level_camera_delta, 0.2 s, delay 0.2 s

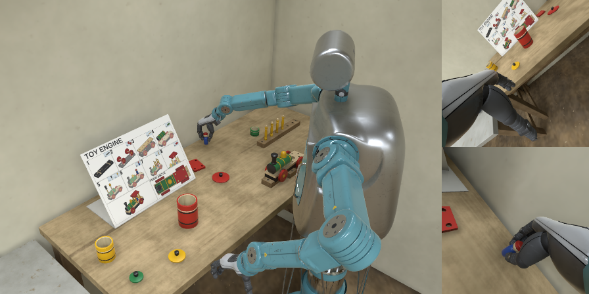R -79 1039 1748, 0 100 0, -87 0 50, 15, tips 15 31 124, 21 63 125, 4 60 125. L 28 984 835, 0 100 0, 76 1 -65, 96, tips 15 12 123, 21 -106 124, 4 -106 125. Base. Camera 1092, 0 53 85, 100 1 0

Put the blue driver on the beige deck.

R549433483500493500485t501507498i500494498m500499500 L500500500 B500500500
